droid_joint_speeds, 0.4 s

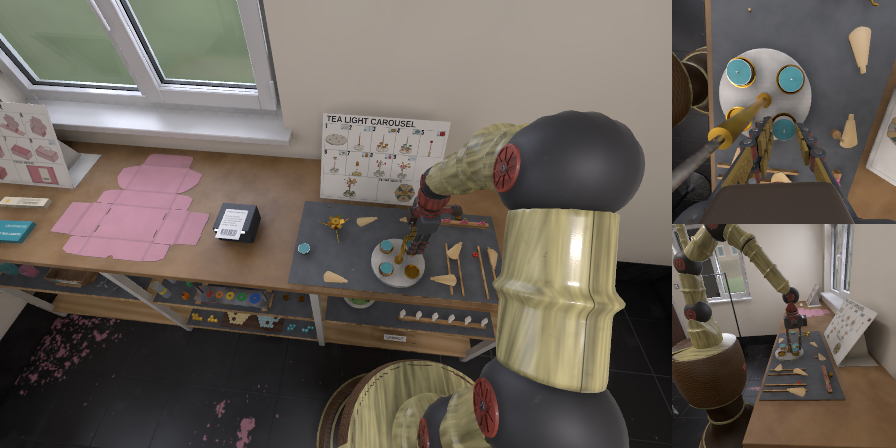R joints 5 8 38 99 0 36 -100, 529 -39 76, 0 0 -100, 100 9 0, 36. Torso joints 185. Base. Camera 49 193 865, 57 1 -82, 2 -100 0

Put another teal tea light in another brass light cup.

[0.00, 0.01, 0.00, -0.01, 0.00, 0.00, 0.00, 0.79, 0.000, 0.000, 0.000, 0.000]
